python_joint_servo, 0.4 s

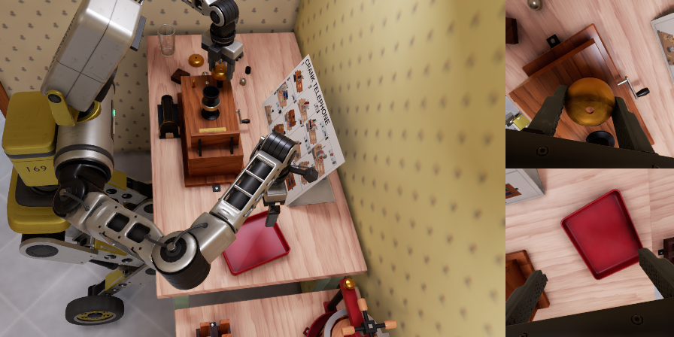R joints 118 44 -101 92 -70 98 -133, 460 -221 922, 0 0 -100, 0 -100 0, 110. L joints 129 51 -113 107 115 -91 99, 405 230 912, 0 0 -100, 73 -68 0, 53. Torso joints 231. Base. Camera 253 -725 1844, 17 54 -83, 98 -16 10
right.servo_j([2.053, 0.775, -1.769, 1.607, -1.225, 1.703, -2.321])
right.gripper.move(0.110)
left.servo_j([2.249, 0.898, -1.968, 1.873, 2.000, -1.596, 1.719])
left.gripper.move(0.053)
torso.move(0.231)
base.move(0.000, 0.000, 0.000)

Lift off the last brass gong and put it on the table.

left.servo_j([2.190, 0.869, -1.943, 1.654, 1.966, -1.653, 1.421])
left.gripper.move(0.043)
